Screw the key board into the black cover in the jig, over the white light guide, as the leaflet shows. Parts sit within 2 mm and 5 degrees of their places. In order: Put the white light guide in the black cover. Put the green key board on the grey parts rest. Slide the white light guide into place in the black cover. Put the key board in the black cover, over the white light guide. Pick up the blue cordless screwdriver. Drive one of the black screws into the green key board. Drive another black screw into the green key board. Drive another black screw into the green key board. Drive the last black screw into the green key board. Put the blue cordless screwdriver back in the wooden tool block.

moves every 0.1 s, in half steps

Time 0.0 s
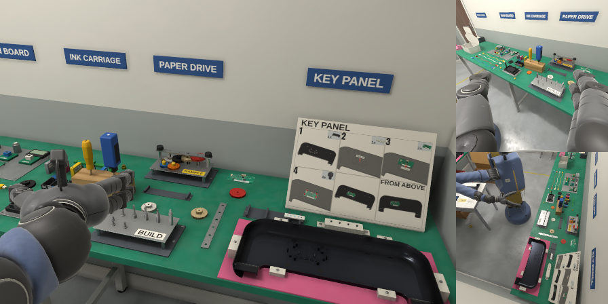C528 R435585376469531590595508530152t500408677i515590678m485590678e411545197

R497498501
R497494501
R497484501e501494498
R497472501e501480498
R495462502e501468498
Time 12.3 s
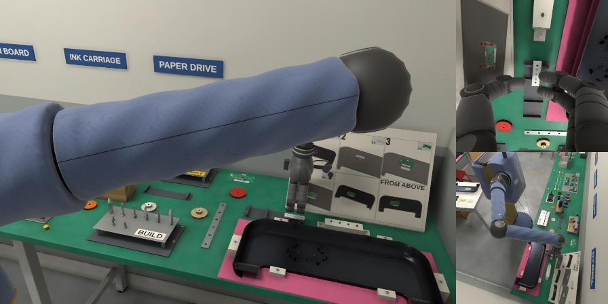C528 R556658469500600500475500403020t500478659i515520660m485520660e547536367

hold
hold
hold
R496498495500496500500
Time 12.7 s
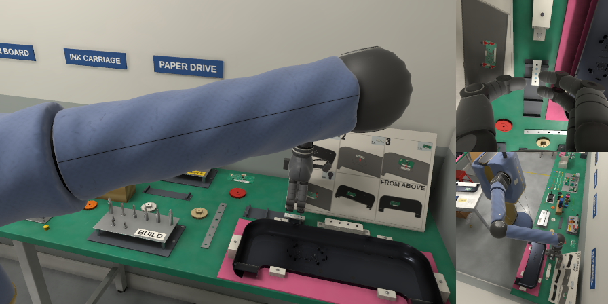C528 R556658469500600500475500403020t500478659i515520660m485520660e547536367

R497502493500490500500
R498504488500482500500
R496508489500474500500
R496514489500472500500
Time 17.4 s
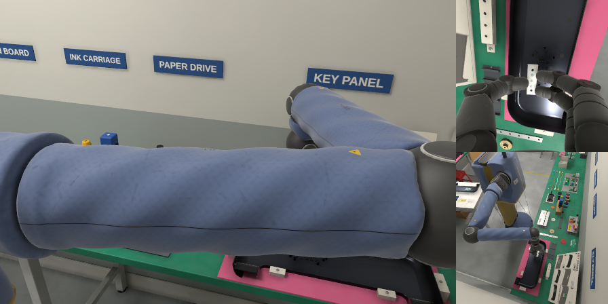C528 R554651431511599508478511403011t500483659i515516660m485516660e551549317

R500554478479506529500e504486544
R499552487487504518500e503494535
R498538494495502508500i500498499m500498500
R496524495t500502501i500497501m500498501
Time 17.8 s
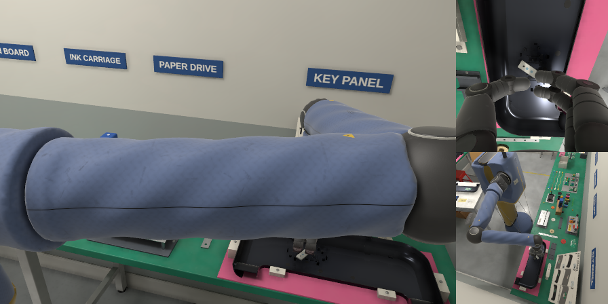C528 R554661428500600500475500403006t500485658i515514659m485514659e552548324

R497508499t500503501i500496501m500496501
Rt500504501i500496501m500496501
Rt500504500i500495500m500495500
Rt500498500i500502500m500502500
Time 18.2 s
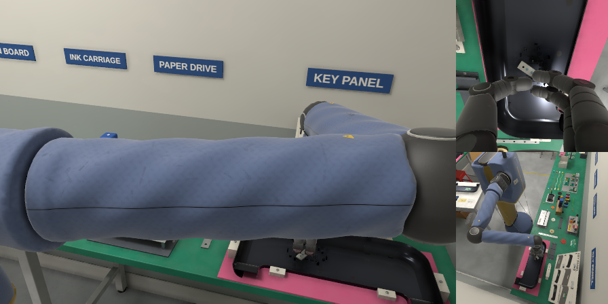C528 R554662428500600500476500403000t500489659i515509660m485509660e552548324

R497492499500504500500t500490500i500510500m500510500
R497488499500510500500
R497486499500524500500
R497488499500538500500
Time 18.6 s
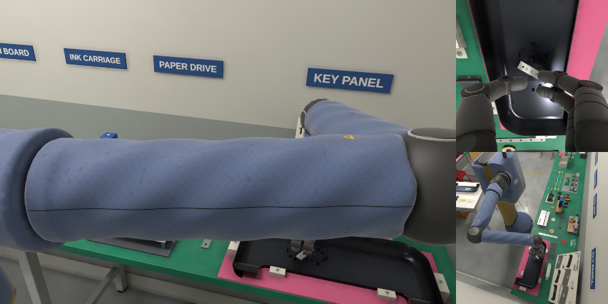C528 R554660428499600500464500407017t500480659i515519660m485519660e552548324

R499492498499550498500
R499494498499558498500
R497492499500564500500
R497492499500566500500e500496500
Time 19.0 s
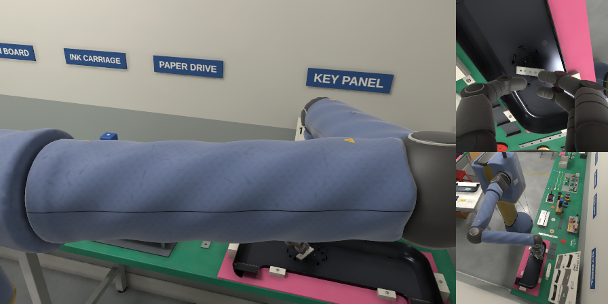C528 R554659428499600500428500430018t500479659i515519660m485520660e552549323

R499492498500566500500
R498492501501564497500
R497494499499564498500
R499494498500566500500
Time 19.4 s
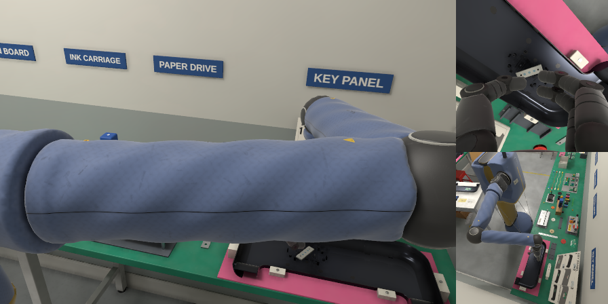C528 R554659428500600500404500471018t500479659i515519660m485520660e552549323

R499494498500566500500
R499494498500564500500e500496500
R499494498499564498500
R500492500499566498500
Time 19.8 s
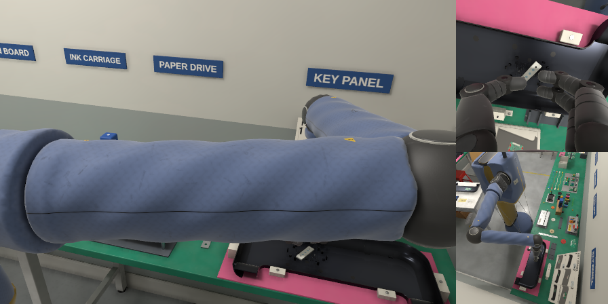C528 R555658428500600500402500518018t500479659i515519660m485520660e552548323

R500494500500564500500
R502494499502562499500
R502494499502556499500
R501496497500546500500
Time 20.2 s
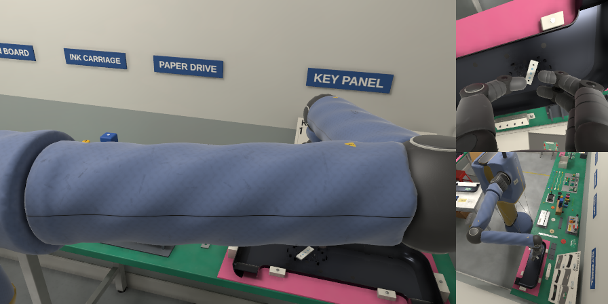C528 R556658428500600500419500558018t500479659i515519660m485520660e552550323

R500496500500534500500
R500496500499522498500
R499496498499512498500
R497496499500506500500
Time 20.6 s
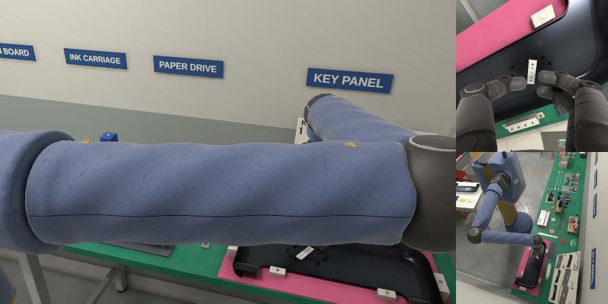C528 R556657428500600500428500569018t500479659i515519660m485520660e552550323

hold
hold
R497502499500506500500
R497506499498512501500e501496508
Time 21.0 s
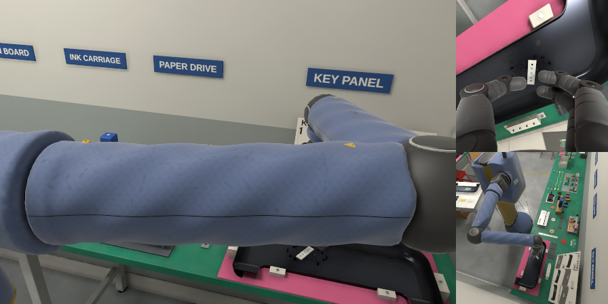C528 R556658428500600500431500572018t500479659i515519660m485520660e552550323

R496510500497520503500
R494512500495526504500
R494516500494528502500
R496520500494528502500
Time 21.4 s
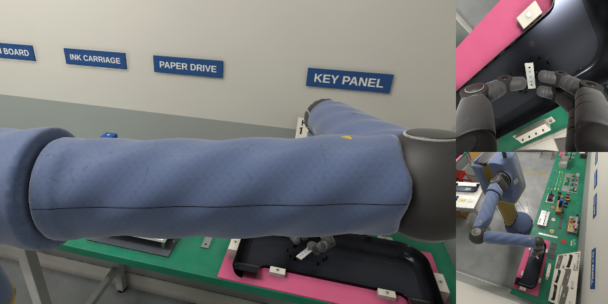C528 R555662428497600496445501583018t500479659i515519660m485520660e552549327

R497524499496518501500
R497526497
R495520498
R495512498
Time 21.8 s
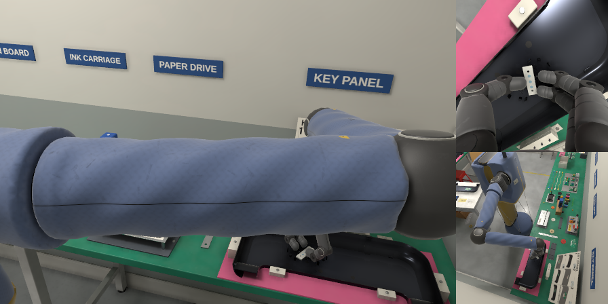C528 R555667428496600495449502586018t500479659i515519660m485520660e552551329

hold
R497500499
Rt500499501
R497500499
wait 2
R497494499t500497502i500502500m500502500
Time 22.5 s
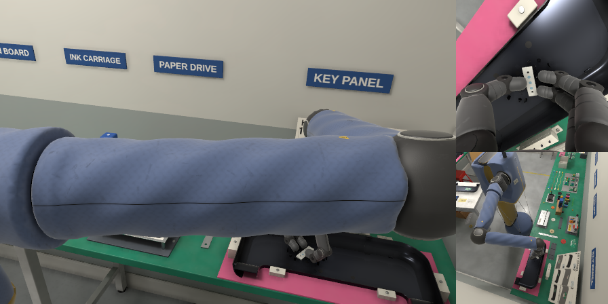C528 R555668428496600495449502586018t500480657i515519660m485520660e552551329

R497490499t500496502
Rt500496502
R499494496t500499501
R498500494t500501500
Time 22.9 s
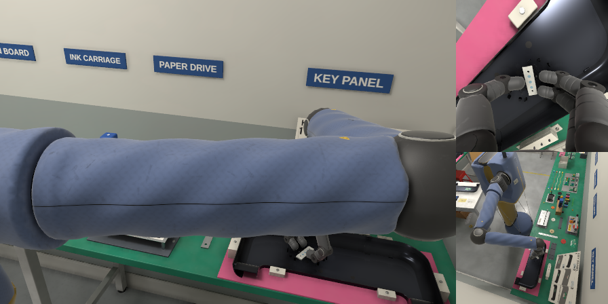C528 R555667428496600495449502586023t500476660i515521660m485522660e552551329

R497502497t500501499e500494504
R497502499t500501499e501496502
R497500499e500498504
R497500499e501504502
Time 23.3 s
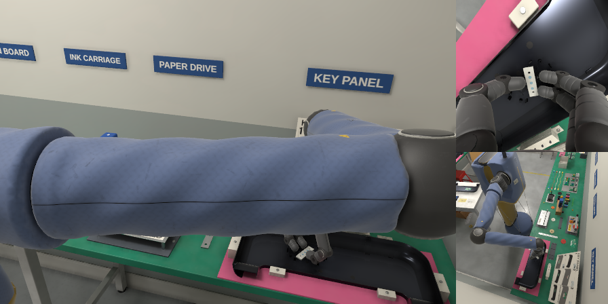C528 R555668428496600495449502586022t500477658i515521660m485521660e552550329

Re501506502
hold
hold
Rt500504500i500495500m500496500
Rt500505500m500495500
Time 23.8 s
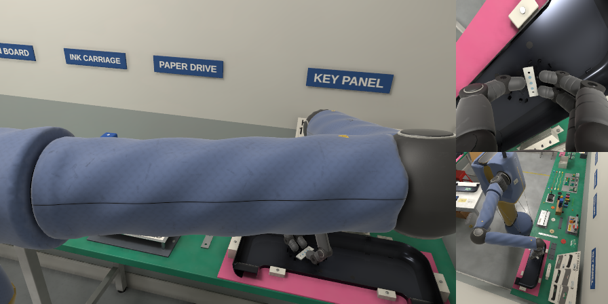C528 R555668428496600495449502586021t500477659i515521660m485521660e552550329

R497498499i500495500m500495500
Rt500504500i500494500m500495500
Rt500503500i500500499m500495500
Rt500498500m500495500
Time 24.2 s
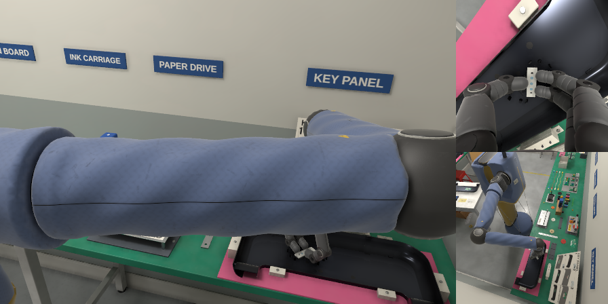C528 R555668428496600495449502586011t500482659i515515661m485515660e552550329

Rt500500499i500498499m500500499
Rt500502498i500496499m500499498
Rm500500499
hold
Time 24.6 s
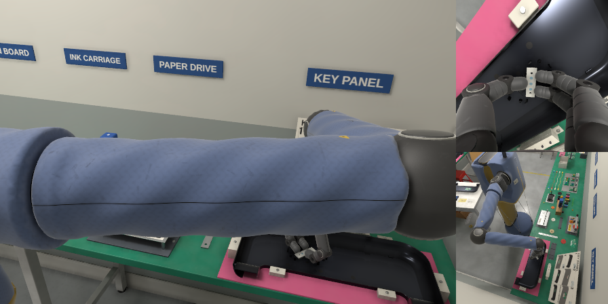C528 R555668428496600495449502586011t500481658i515515660m485515659e552550329

Rm500499500
hold
R497496499
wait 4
R497492499
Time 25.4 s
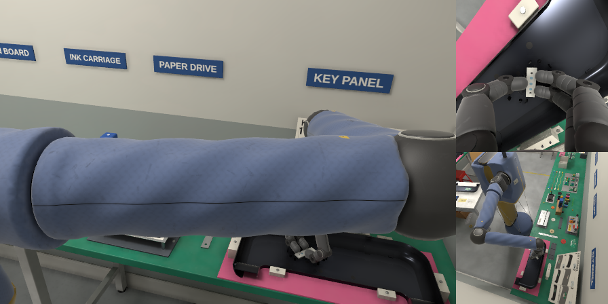C528 R555668428496600495449502586011t500481658i515515660m485515660e552550329

R497486499
R497480499
R497480499501490502500
R497484499501478502500
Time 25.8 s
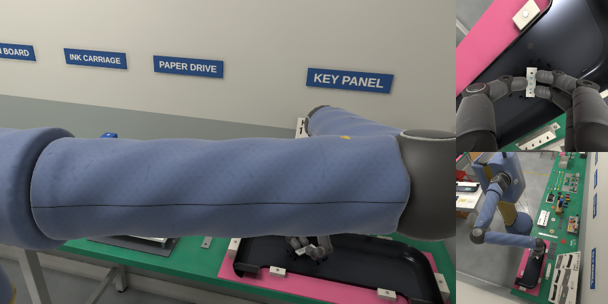C528 R555665428496600496445501584011t500481658i515515660m485515660e552550328

R497490499503464501500
R498494501503452501500
R497494499503444501500e500494500
R497494499503440501500
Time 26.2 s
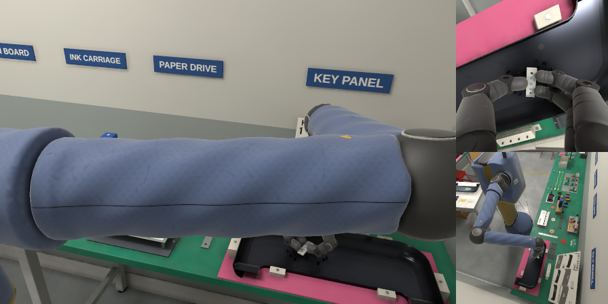C528 R555664428496600496419499559011t500481658i515515660m485515660e552550327

R497494499503438501500
R497494499503436501500
R497494499504436500500
R497496499504436500500e500496494
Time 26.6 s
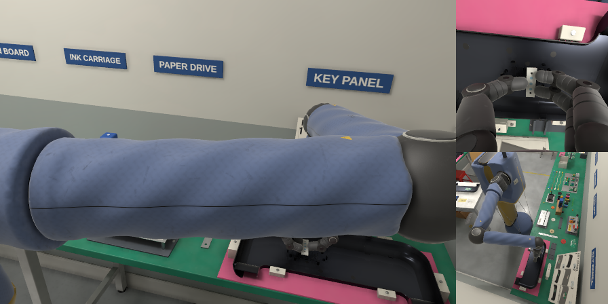C528 R555664428497600497401498517011t500481658i515515660m485515660e552550326

R497496499503438501500
R497494499503438501500
R497494499503436501500
R499494498503436501500
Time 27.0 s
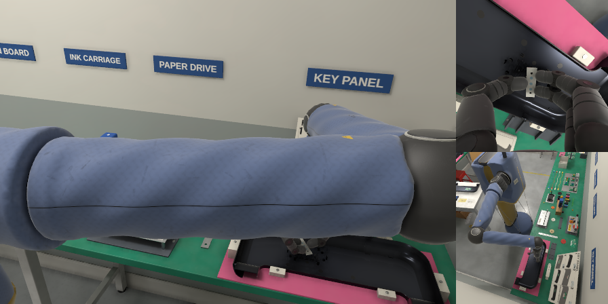C528 R555663428498600498404497471011t500481658i515515660m485515660e552549325

R497494499502436499500
R497496499502436499500e499494498
R497496499502438499500
R498494501502438499500
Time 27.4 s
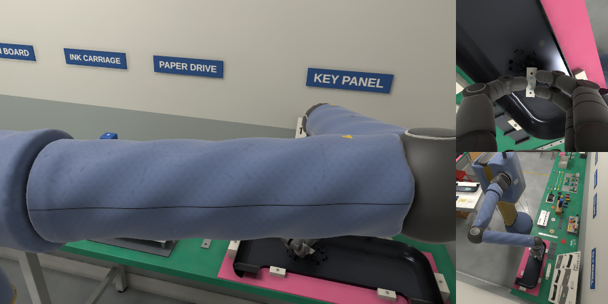C528 R555663428499600499427499431011t500481658i515515660m485515660e552548325

R497494499502440499500
R499496498502442499500
R499496498502448499500
R497498499502456499500e500498500
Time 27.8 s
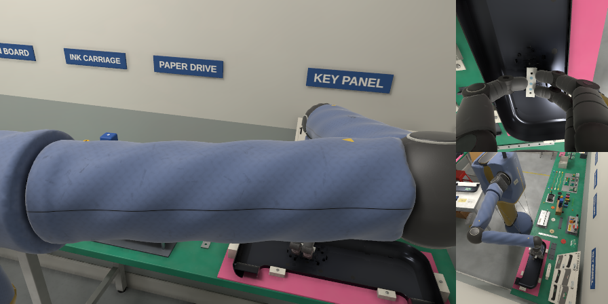C528 R555663428500600500460500408011t500481658i515515660m485515660e552549324

R497498499500468500500
R498496501500478500500
R497498499500488500500
R497496499500494500500
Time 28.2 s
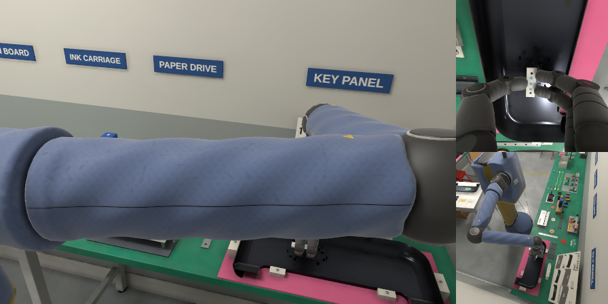C528 R555663428500600500474500403011t500481658i515515660m485515660e552548324

hold
hold
Rt500503498i500498500m500498499
hold
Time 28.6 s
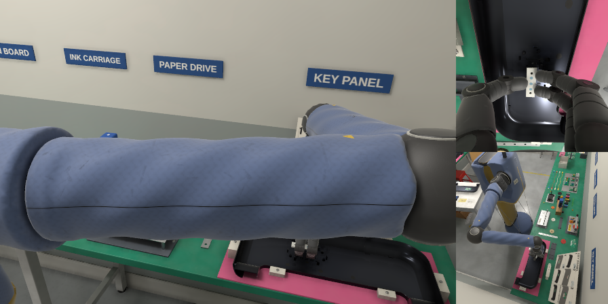C528 R555663428500600500475500403011t500481658i515515660m485515660e552548324

hold
hold
hold
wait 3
R501498497
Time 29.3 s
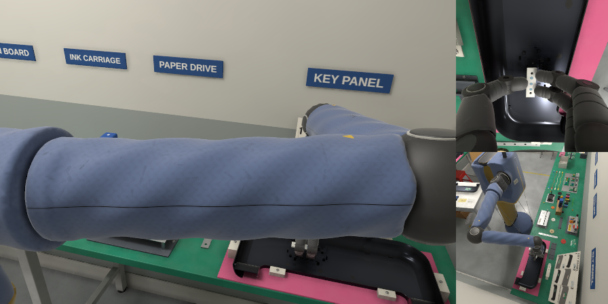C528 R555663428500600500474500403011t500482658i515515661m485515660e552548324

R504500499499500498500
R506502498497500497500
R506502498495500498500
R507502497495500498500
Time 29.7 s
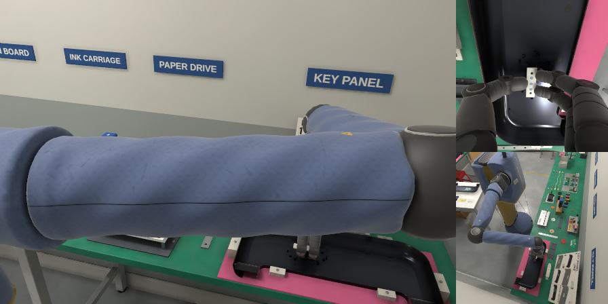C528 R557664428501600498474498403011t500482658i515515661m485515660e552548326

R507502497494500496500
R505504496
R503506497497500499500
R501506497
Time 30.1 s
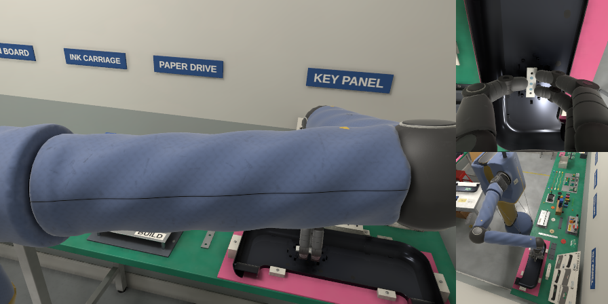C528 R559666427502600495474496403011t500482658i515515661m485515660e552547329

R499506498
R497506499
R497506499
R497496499
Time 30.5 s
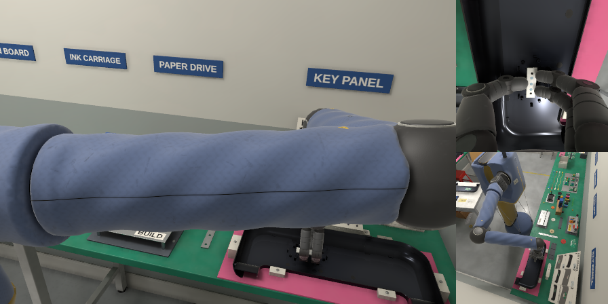C528 R559667427502600495474495403011t500482658i515515661m485515660e552548329

hold
hold
hold
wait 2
Rt500502499i500497498
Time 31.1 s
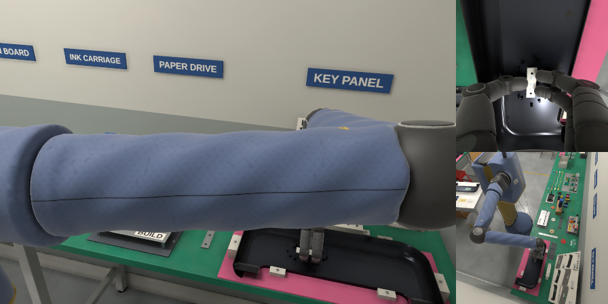C528 R559667427502600495474495403011t500482658i515515661m485515660e552548329

Rt500501500i500499500m500499500
Rt500499500i500501500m500501500
Rt500498500i500502500m500502500
Rt500496500i500504500m500504500
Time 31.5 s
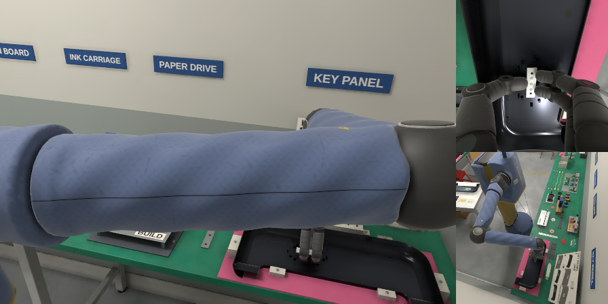C528 R559667427502600495474495403012t500481658i515515661m485516660e552548329

Rt500497500i500506500m500504500
Ri500504499
Rm500502500
hold
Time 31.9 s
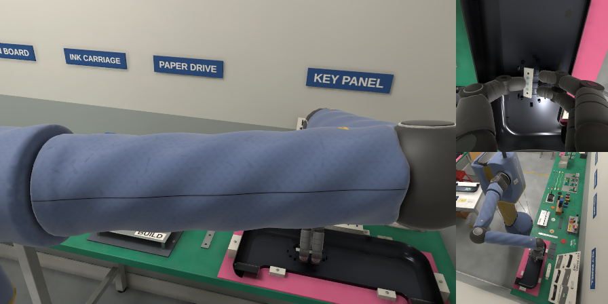C528 R559667427502600495474495403019t500478658i515520660m485519660e552548329

Rt500500501
hold
R497488499
R497478499
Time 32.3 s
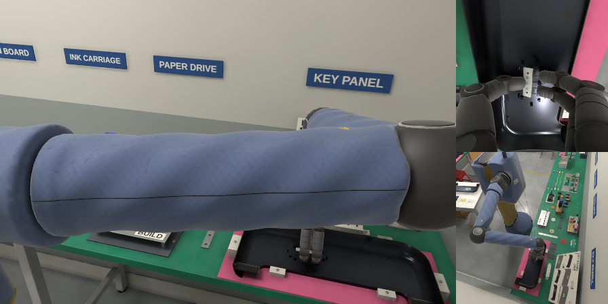C528 R559666427502600495474495403020t500478659i515520660m485520660e552548329

R496458501501502497500
R495440504503506497500
R490426514510510488500
R483422524519514478500
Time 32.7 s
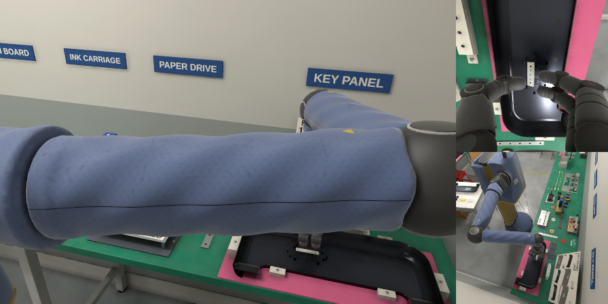C528 R558654429508600500469502405020t500478659i515520660m485520660e552547325

R476432533527516470500
R474448540533516468500
R472464549537518469500e498506477
R470476556541518472500e499506485
